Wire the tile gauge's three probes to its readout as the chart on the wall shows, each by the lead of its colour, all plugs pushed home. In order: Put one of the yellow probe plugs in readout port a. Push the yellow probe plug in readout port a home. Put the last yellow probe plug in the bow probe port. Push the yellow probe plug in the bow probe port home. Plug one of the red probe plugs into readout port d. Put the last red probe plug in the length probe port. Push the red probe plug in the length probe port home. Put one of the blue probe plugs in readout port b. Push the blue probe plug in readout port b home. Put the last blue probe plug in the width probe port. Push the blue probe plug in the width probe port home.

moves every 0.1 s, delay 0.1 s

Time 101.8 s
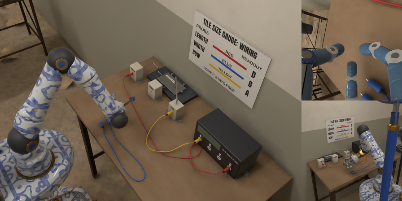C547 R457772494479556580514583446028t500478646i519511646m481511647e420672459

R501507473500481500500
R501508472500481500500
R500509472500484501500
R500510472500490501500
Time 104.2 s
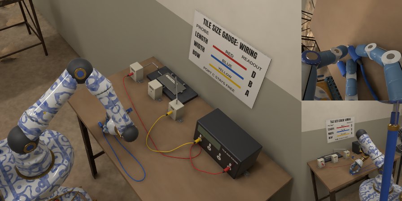C547 R450785482455556570530583453015t500485646i514507646m486507647e434685460

R500502500t500501499i498500499m502500499
Rt500503498i494499497m506498497
Rt500505497i490497495m510497495
Rm510497495
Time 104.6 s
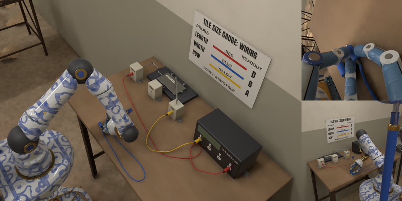C547 R450786481455556570530583453010t500489645i513505646m487505646e434686460

hold
hold
R500499500
R500497500
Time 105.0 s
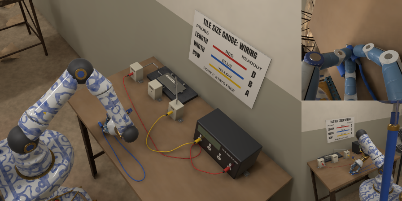C547 R450786482455556570530583453008t500491644i513504645m488504646e434686461

R500494500t500501499
R499492500
R499488500
R500485500
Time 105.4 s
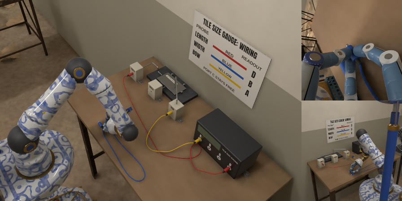C547 R450783482455556570530583453008t500491644i513504645m488504646e433684460

R500483500
R500483500
R500488500
hold
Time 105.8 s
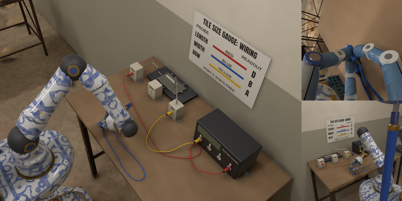C547 R450776481455556570531583453008t500491644i513504645m488504646e430679458

hold
hold
R509495495500502500500t500501500
R518489488500504500500m509498496
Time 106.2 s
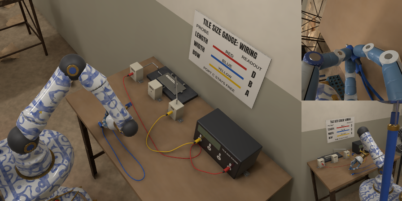C547 R450776481455556570530583453008t500491644i513504645m488504646e429679458

R526486481500510500500e505498490
R531486477500516500500i490498496
R534489475500518500500
R534491474501518500500
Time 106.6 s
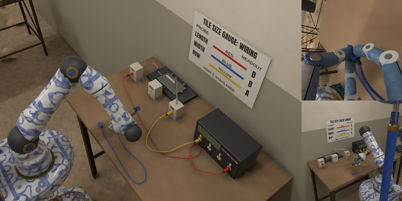C547 R462770473468556576522583448008t500491644i512504646m488504646e431677453

R534494475501519500500
R534497475500520500500e508502488
R534499475500519500500e508504491
R535499476500519500500i490499495e508504491
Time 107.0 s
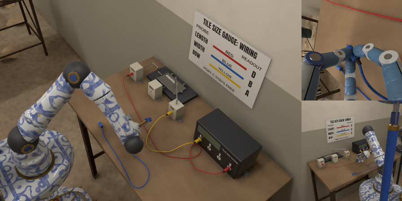C547 R477768463489556582507583445008t500491644i512504646m488504646e435678447

R535499477500519499500
R534500477500519499500
R535501477500520500500
R535501478500520500500
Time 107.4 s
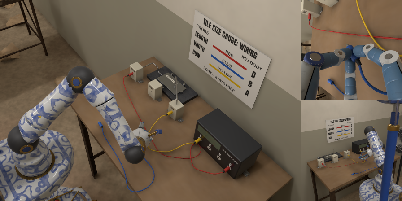C547 R493768453511556582492583445008t500491644i512504645m487504646e439679443

R534500479500520499500m510499496
R534500479500519499500
R535500480499519500500e504504500
R536500480499520500500m510498495e504505502
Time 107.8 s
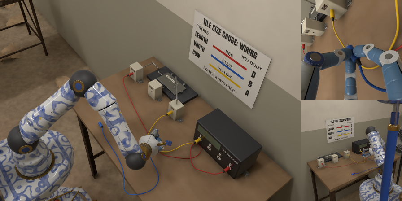C547 R508768444533555576477583450008t500491644i512504645m487505646e441681439

R535500481500520499500
R535500481500520499500
R536501482500520500500
R537501483500519500500
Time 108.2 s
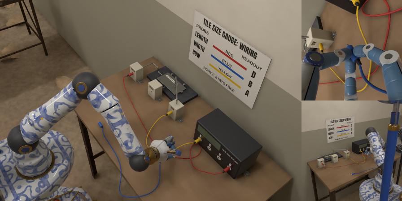C547 R524768435553555564464583458007t500491644i512504645m488504646e443683439

R539503485499517500500
R542506488499514499500
R545511494499509499500
R545514499
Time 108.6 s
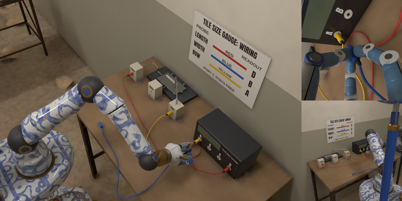C547 R541770429565556551456583466007t500491644i512504645m488504646e447688439

R535515506
R524514510
R512508509
hold
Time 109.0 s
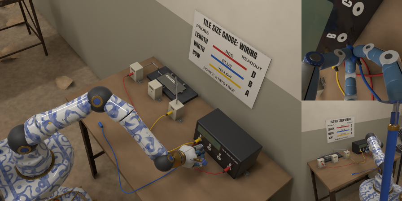C547 R554776431566556550455583467007t500491644i512504645m488504646e454699437

R500500501i490499496
hold
hold
R502500502501500499500
R505499504
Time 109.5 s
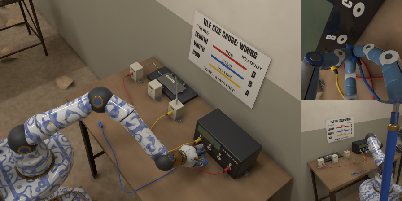C547 R555776431567556550456583467008t500491644i512505645m488504646e454700438

R507500505501499499500
R506500505501498498500
R505500504
R503500503
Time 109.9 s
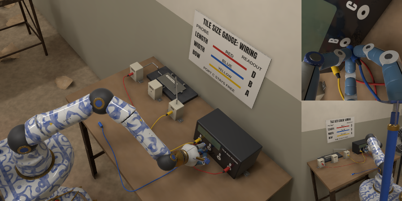C547 R557776433567553552458585467008t500491644i512505645m488504646e455701437

R502500502
R502499502
R502499501
hold
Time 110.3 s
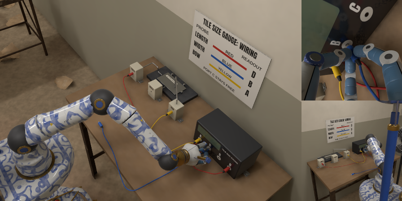C547 R558776434567553552458585467007t500492644i512505645m488505646e455702437

hold
hold
R502500501t500503498i487497493m513497493
R503500502i486496493m514496493
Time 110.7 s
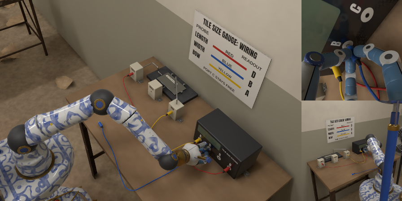C547 R558776434567553552458585467007t500492644i512505645m488505646e455702437

R504499503
R504499503m514496493
R504499503
R504500504
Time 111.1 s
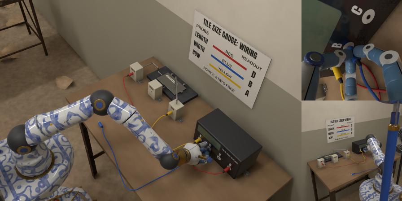C547 R559776435567553552458585467006t500493643i512505645m488505645e455703437

hold
Rt500501500
Ri486497493
R502500502
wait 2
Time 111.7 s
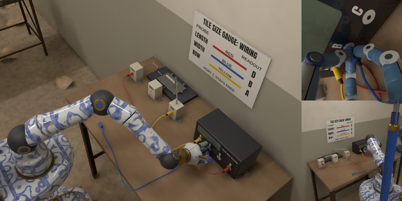C547 R559776435567553552458585467006t500493643i512505645m488505645e455703437

Ri493498497m507498497
R502500502t500500499i499500500m501500500
Rt500499500i501500500m499500500
R501500502t500498501i501501500m499501500
Rt500497501i501501500m498501500
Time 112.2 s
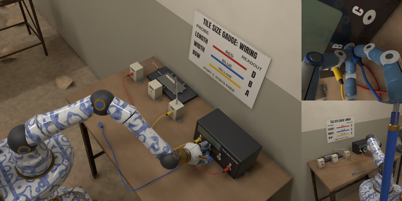C547 R560776435567553552458585467008t500493643i513505645m487506646e456703437

Rt500496501i502502500m498502500
Rt500497500i503502500m498501500
Rt500496500i502501500m499501500
Rt500494501i501502500m499502500
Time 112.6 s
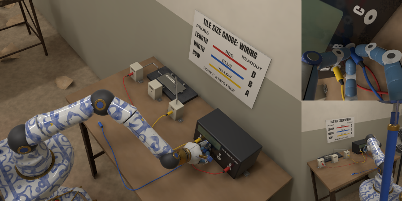C547 R560776435567553552458585467014t500489644i515507645m485507646e455703437

Rt500494502i501502501
R499499499t500495502m499502501
R498499498m499501501
R497502498502501497500t500498501
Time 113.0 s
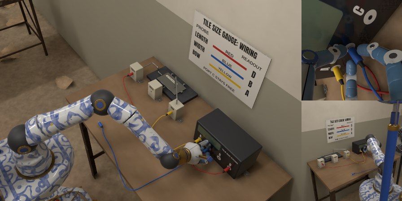C547 R560776435567553552458585467021t500482646i517509646m484509646e455703437

R497506499507502492500i500501500
R497508499510502487500
R497508499511503485500
R498506499508503488500
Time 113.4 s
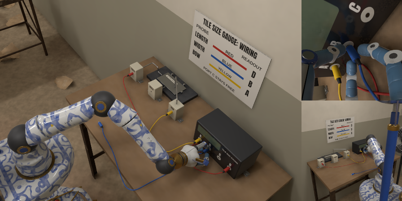C547 R559777435573541555467591475023t500480646i517510646m483510647e456704436

R499503500504501494500
hold
hold
R500500500501500500500t500503500i498499500m503499500
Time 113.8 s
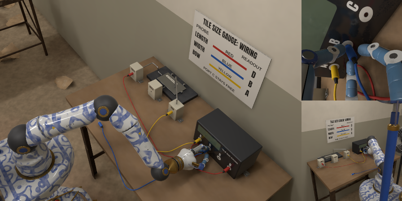C547 R558778435578529555477596483023t500480647i517510646m483510647e458707434

R500499499t500505500i496498500m505498500
Rt500505500m505497500
Rt500505500i496498500m505497500
Rt500505500i496497500m505497500
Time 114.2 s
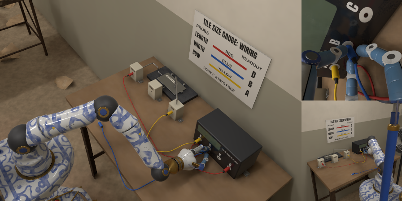C547 R558778434578529556477596484016t500485647i514508646m487508647e458707434

Rt500501500i496497500m501499499
Rt500504498i495497497m506496496
Rt500511493i487492491m515491490
Rt500514493i485491490m518490489
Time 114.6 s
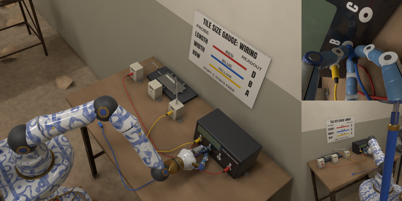C547 R558778434578529556477596484012t500486647i512507647m488507647e458707434

Rt500513493i485491490
hold
R501500501
R502499502i485492491
R503499503
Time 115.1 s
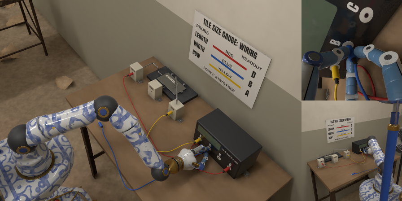C547 R558778435578529556477596484009t500488646i511506646m489506646e458707434

R505499504t500514493i483490489m519489488
R506500505t500516492i480489487m521487486
R507500506t500517491i478488485m523485484
R508500507
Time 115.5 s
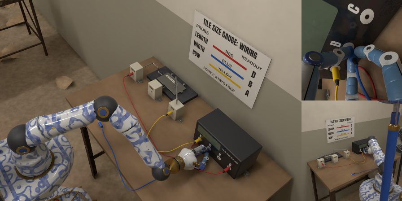C547 R559778435578529555476596484008t500489645i511507646m490507646e458707434

R508500507
hold
hold
R503501503
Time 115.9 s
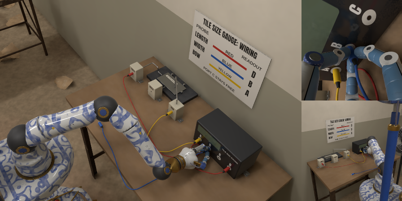C547 R560777436578529556476596484008t500489645i511507645m490507646e458708434

R500501501
R500500501
hold
Rt500517490m523487484
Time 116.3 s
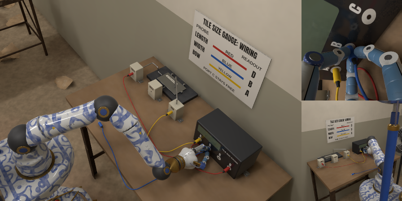C547 R560778436578529556477596484008t500489646i511507645m490506646e458707434

hold
Rt500513493i483490490m518490489
Rt500505498i494496497m506496497
Rt500499500i501500500m499500500
Rt500499500i501501500m499500500
Rt500498500i501501500m499501500
Rt500498500i501501500m499501500
Rt500494500i505503500m495503500
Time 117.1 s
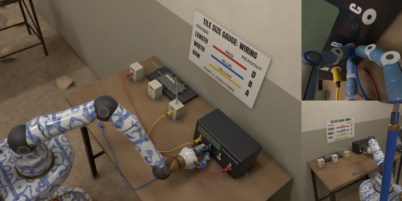C547 R560778436578529556477596484014t500486646i513508646m487508647e458707434

R500500500t500492500i506503500m494503500
Rt500494500
hold
R499500499
